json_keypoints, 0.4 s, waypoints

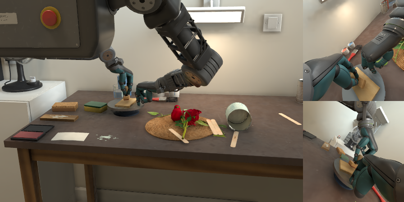R 610 -100 56, 20 41 -89, 39 80 45, 0, tips 21 44 80, 18 43 122, 6 43 75, -10 40 66. L 631 -39 101, 0 0 -100, -90 44 0, 0, tips 15 -37 124, 24 -50 125, 5 -51 125, -10 -43 56. Base. Camera -791 -404 502, 94 17 -29, 17 -99 -2
{"right": {"points": [586.0, -148.6, 162.6, 606.5, -107.9, 51.1, 614.4, -91.9, 60.2], "thumb": [21.3, 43.7, 80.3], "index": [18.1, 42.9, 122.1], "middle": [5.9, 43.2, 74.8], "ring": [-9.7, 40.1, 65.8]}, "left": {"points": [631.2, -38.3, 221.4, 621.6, -34.5, 101.4, 639.6, -43.3, 101.4], "thumb": [15.4, -36.6, 123.8], "index": [24.1, -50.5, 124.9], "middle": [5.3, -51.3, 125.3], "ring": [-10.2, -43.1, 56.0]}, "base": [0.0, 0.0, 0.000]}

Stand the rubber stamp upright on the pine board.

{"right": {"points": [584.4, -147.9, 159.9, 604.7, -107.5, 48.3, 612.5, -91.5, 57.3], "thumb": [21.3, 43.9, 80.0], "index": [18.2, 38.5, 121.0], "middle": [5.9, 43.2, 74.7], "ring": [-9.7, 40.1, 65.7]}, "left": {"points": [630.9, -37.9, 215.3, 622.0, -34.3, 95.3, 640.0, -43.0, 95.4], "thumb": [14.4, -46.6, 120.8], "index": [22.1, -46.5, 123.9], "middle": [5.3, -44.3, 122.3], "ring": [-10.2, -42.4, 55.6]}, "base": [0.0, 0.2, 0.000]}
